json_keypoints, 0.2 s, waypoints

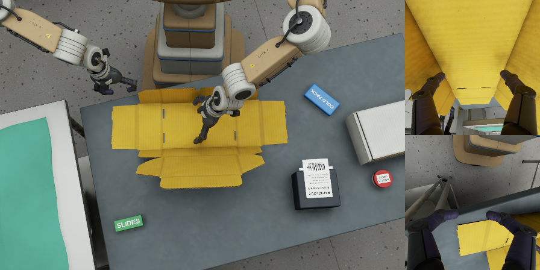R 345 -209 16, 9 23 -97, -6 97 22, 47, tips 0 -32 130, 0 31 131. L 441 39 38, 3 -37 -93, 100 7 0, 108, tips 0 63 146, 0 -62 147. Base. Camera 790 71 1280, -24 -1 -97, -4 100 0
{"right": {"points": [334.1, -236.6, 132.2, 347.2, -241.7, 8.4, 342.9, -176.4, 23.5], "thumb": [0.0, -32.3, 130.0], "index": [0.0, 31.4, 130.6]}, "left": {"points": [437.9, 83.7, 149.4, 505.1, 43.6, 38.1, 377.1, 35.1, 37.8], "thumb": [0.0, 62.7, 146.3], "index": [0.0, -62.2, 146.7]}, "base": [0.0, 0.0, 0.000]}

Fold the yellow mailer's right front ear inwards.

{"right": {"points": [334.2, -236.8, 132.4, 347.3, -241.7, 8.6, 343.0, -176.6, 23.7], "thumb": [0.0, -32.2, 130.0], "index": [0.0, 31.9, 131.4]}, "left": {"points": [438.0, 83.7, 148.6, 505.3, 43.6, 37.4, 377.1, 35.0, 37.0], "thumb": [0.0, 62.8, 146.3], "index": [0.0, -62.2, 146.6]}}
